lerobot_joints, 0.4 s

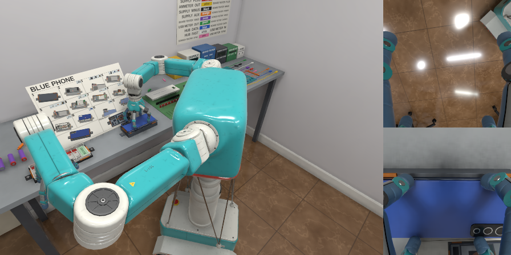R joints 79 38 -64 113 84 -97 81, 389 -87 48, 0 0 -100, 99 15 0, 96, tips 0 -54 123, 54 0 123, 0 56 123, -55 0 123. L joints 71 90 -51 108 -78 98 -53, 422 412 155, 0 0 -100, 0 -100 0, 126, tips 0 73 123, 73 0 123, 0 -73 123, -73 0 123. Torso joints 323. Base. Camera -12 762 729, 11 -78 -62, -98 -19 6
{"right_j1.pos": 78.9, "right_j2.pos": 38.0, "right_j3.pos": -64.1, "right_j4.pos": 113.0, "right_j5.pos": 83.9, "right_j6.pos": -96.6, "right_j7.pos": 80.5, "right_grip.pos": 77, "right_thumb_x.pos": 0.0, "right_thumb_y.pos": -53.8, "right_thumb_z.pos": 123.4, "right_index_x.pos": 54.2, "right_index_y.pos": 0.0, "right_index_z.pos": 123.5, "right_middle_x.pos": 0.0, "right_middle_y.pos": 56.1, "right_middle_z.pos": 123.3, "right_ring_x.pos": -55.2, "right_ring_y.pos": 0.0, "right_ring_z.pos": 123.0, "left_j1.pos": 70.6, "left_j2.pos": 89.5, "left_j3.pos": -50.8, "left_j4.pos": 107.9, "left_j5.pos": -77.7, "left_j6.pos": 97.5, "left_j7.pos": -52.6, "left_grip.pos": 100, "left_thumb_x.pos": 0.0, "left_thumb_y.pos": 72.7, "left_thumb_z.pos": 123.1, "left_index_x.pos": 72.8, "left_index_y.pos": 0.0, "left_index_z.pos": 123.1, "left_middle_x.pos": 0.0, "left_middle_y.pos": -72.8, "left_middle_z.pos": 123.1, "left_ring_x.pos": -72.8, "left_ring_y.pos": 0.0, "left_ring_z.pos": 123.1, "t1.pos": 322.5, "forward.pos": 0.0, "left.pos": 0.0, "turn_left.pos": 0.0}

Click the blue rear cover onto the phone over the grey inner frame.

{"right_j1.pos": 78.3, "right_j2.pos": 37.7, "right_j3.pos": -64.9, "right_j4.pos": 113.0, "right_j5.pos": 82.5, "right_j6.pos": -96.1, "right_j7.pos": 80.6, "right_grip.pos": 65, "right_thumb_x.pos": 0.0, "right_thumb_y.pos": -42.8, "right_thumb_z.pos": 123.2, "right_index_x.pos": 35.5, "right_index_y.pos": 0.0, "right_index_z.pos": 123.1, "right_middle_x.pos": 0.0, "right_middle_y.pos": 36.6, "right_middle_z.pos": 123.1, "right_ring_x.pos": -35.8, "right_ring_y.pos": 0.0, "right_ring_z.pos": 122.8, "left_j1.pos": 70.6, "left_j2.pos": 89.5, "left_j3.pos": -50.8, "left_j4.pos": 107.8, "left_j5.pos": -77.7, "left_j6.pos": 97.5, "left_j7.pos": -52.7, "left_grip.pos": 100, "left_thumb_x.pos": 0.0, "left_thumb_y.pos": 72.7, "left_thumb_z.pos": 123.1, "left_index_x.pos": 72.8, "left_index_y.pos": 0.0, "left_index_z.pos": 123.1, "left_middle_x.pos": 0.0, "left_middle_y.pos": -72.8, "left_middle_z.pos": 123.1, "left_ring_x.pos": -72.8, "left_ring_y.pos": 0.0, "left_ring_z.pos": 123.1, "t1.pos": 322.5, "forward.pos": 0.0, "left.pos": 0.0, "turn_left.pos": 0.0}
